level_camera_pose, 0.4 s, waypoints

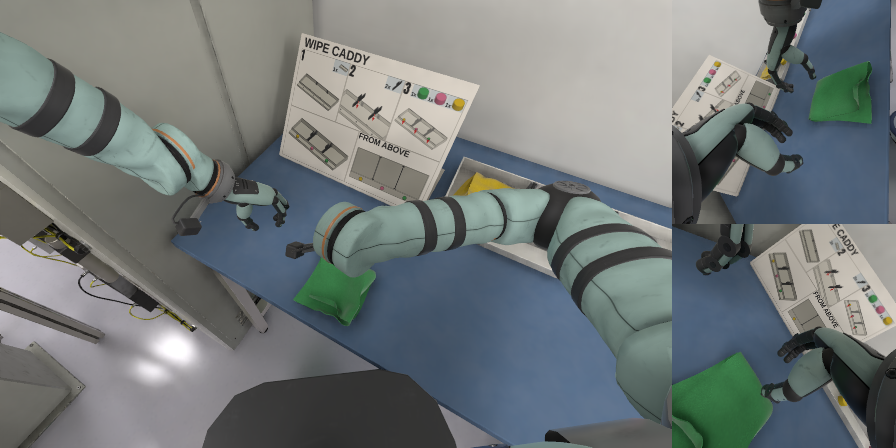R 26 479 287, 0 100 0, 18 0 98, 44, tips 13 11 105, 20 68 105, 5 68 105. L -124 444 311, 0 100 0, -93 0 -37, 28, tips 13 -19 104, 20 -60 105, 5 -60 105. Base. Camera 577, 1 82 57, 100 -1 0
R506620322500600500518500598044t500500500i500500500m500500500 L469611328500600500407500463028t500500500i500500500m500500500 B500500500

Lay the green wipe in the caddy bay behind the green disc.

R507641322500600500517500598044i500499500
